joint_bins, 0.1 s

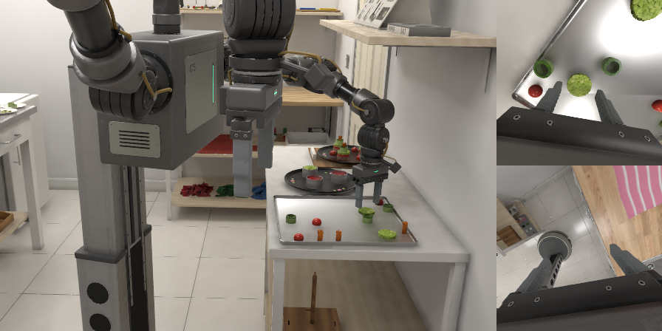R joints -9 131 13 110 -75 38 124, 386 -507 1302, 0 0 -100, 0 -100 0, 110. L joints 79 49 -102 82 -68 -5 79, 525 423 922, 0 0 -100, -70 -72 0, 63. Torso joints 870. Base. Camera 541 -1146 1521, -24 92 -30, 97 25 2

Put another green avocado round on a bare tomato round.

128 128 128 128 128 128 128 255 125 127 128 125 131 128 126 145 128 128 128 128
